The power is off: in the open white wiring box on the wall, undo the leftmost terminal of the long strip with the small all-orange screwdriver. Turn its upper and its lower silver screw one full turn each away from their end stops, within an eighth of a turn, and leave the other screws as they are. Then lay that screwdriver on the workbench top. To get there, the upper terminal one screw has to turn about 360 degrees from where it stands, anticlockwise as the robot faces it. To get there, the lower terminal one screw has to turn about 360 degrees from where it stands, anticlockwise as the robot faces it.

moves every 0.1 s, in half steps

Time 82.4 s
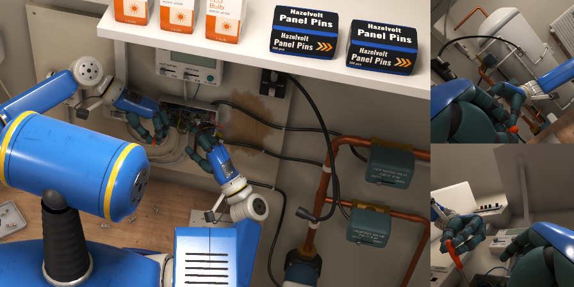C545 R505805554428500569500400500042t515506625i515583626m506544574e526837443 L484801548533594491407534513005t516464625i523445626m507444625e388774502

Rt500510500i500489500 L499498497496494500500
Rt500511500i500488500 L499496497497496501500e497490501
Rt500509500i500494500 L500496496e499490502
Rt500509500i500495500
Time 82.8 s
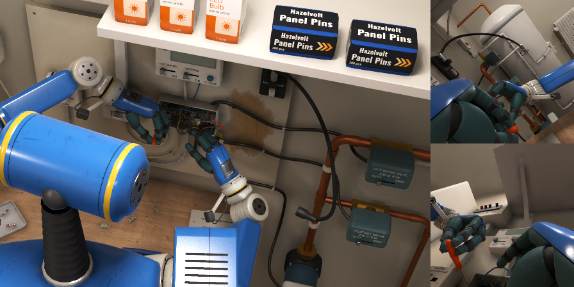C545 R505805554428500569500400500023t515519625i515570626m506543574e526837443 L484801548533594490406533509005t516464625i523445626m507444625e387773503

Rt500500499i500497500
Rt501508498i501487497m500500498
Rt500504500i500499500m500501500
Rm500500501
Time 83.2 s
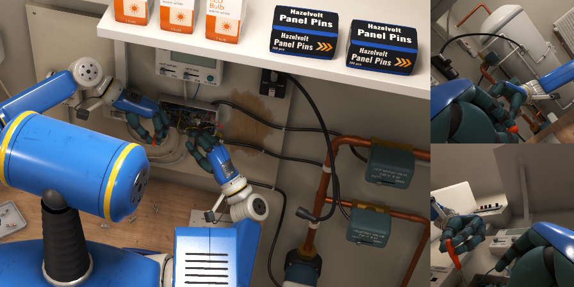C545 R505805554428500569500400500014t515525624i516564625m506544573e526837443 L484801548533594490406534509005t516464625i523445626m507444625e387773502

Rt500499501i500503501m500500501 Lt500476490i498514495m499509496
Rt500501500i500502500 L499496497503502499500t500478491i498513495m499508496
L499496497503506499500t500479492i498512495
Ri499501500 L501498498505508498500t500480493i497511496m499508496
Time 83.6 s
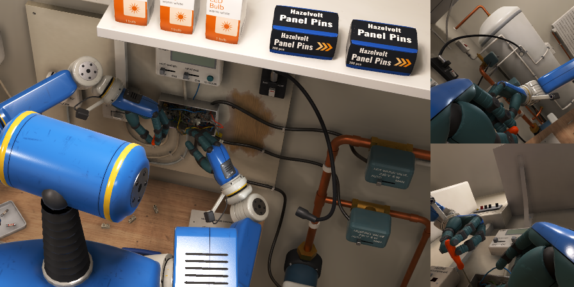C545 R505805553428500569500400500015t515525624i516567625m506544574e526837443 L484801548533594490407534511005t515464625i524445626m507443625e387773502

L501498496505510498500t500481493
L501498496505508498500i498510497
L499496497504506500500t501482493
L499496497504504500500m500508496
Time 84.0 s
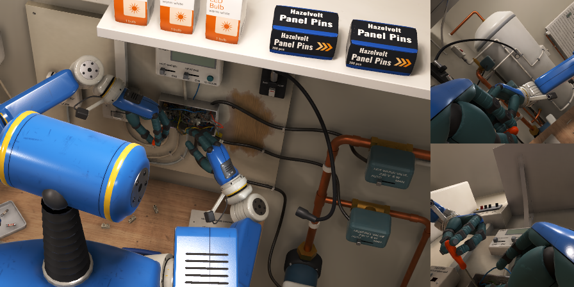C545 R505805554428500569500400500015t515526624i515567625m506544574e526837443 L484801548533594492408534518005t515464625i525445627m506443626e388774503

Li497509496
Lm499508496
Lt501482494
hold
